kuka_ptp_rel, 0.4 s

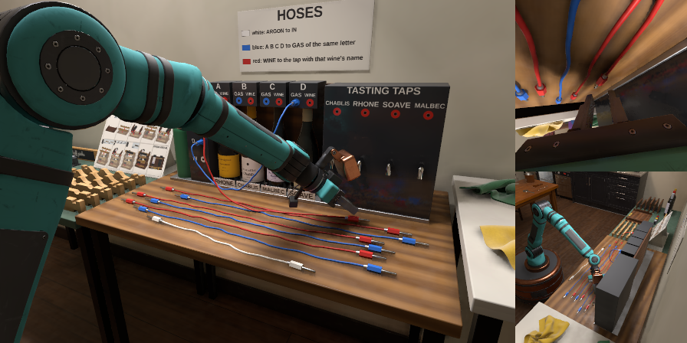R joints 11 23 97 -63 36 90, 924 -284 49, 45 -62 -64, 82 57 2, 26. Camera 99 -403 427, 86 41 -32, 42 -91 -3

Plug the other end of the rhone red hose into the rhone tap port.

PTP_REL {A1 -0.82, A2 1.58, A3 -2.08, A4 -0.03, A5 5.06, A6 9.49}
